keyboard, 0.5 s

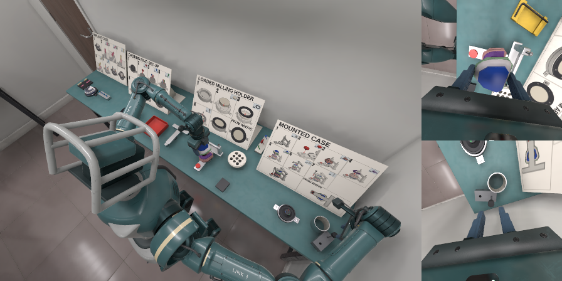R 385 780 90, 1 100 -1, 67 0 75, 32. L -133 811 490, 1 100 1, 58 -1 81, 71. Base. Camera 947, -9 83 55, 99 11 0

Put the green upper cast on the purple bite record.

R> a2 f43 l1 L> f33 w5 x14
